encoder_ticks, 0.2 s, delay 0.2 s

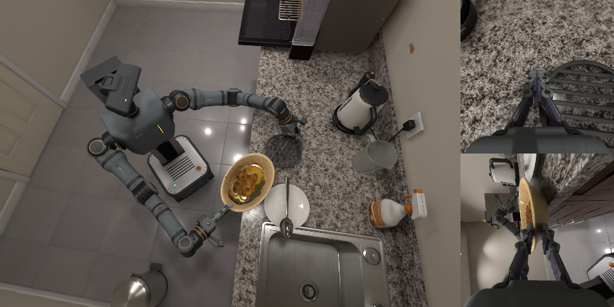R joints 72 -10 36 71 -95 16, 642 100 44, -14 95 -29, 6 -28 -96, 15. L joints 37 63 87 48 -82 14, 598 584 25, 66 25 -71, 36 -93 0, 0. Torso joints 489. Camera 777 68 987, -32 19 -93, 60 80 -5
2868,1937,2454,2856,967,2233,15,2474,2764,3036,2599,1112,2210,0,489

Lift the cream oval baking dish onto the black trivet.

2875,1946,2437,2872,968,2224,0,2466,2766,3051,2601,1109,2222,0,489
